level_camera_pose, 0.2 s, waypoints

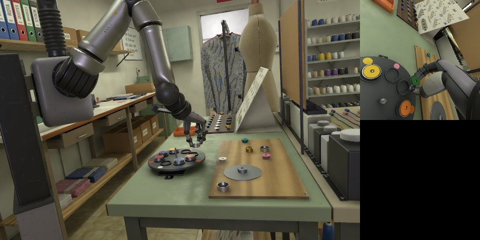R 25 244 826, 0 100 0, 80 0 60, 23, tips 13 20 104, 20 55 105, 6 55 105, -8 36 47. Base. Camera 304, -2 20 98, 99 11 0
R506561456500600500580500560023t500500500i500500500m500500500r500500500 B500500500

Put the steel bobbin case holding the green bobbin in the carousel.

R503563455500600500578500562008t501514497i499493498m500494498r500499501
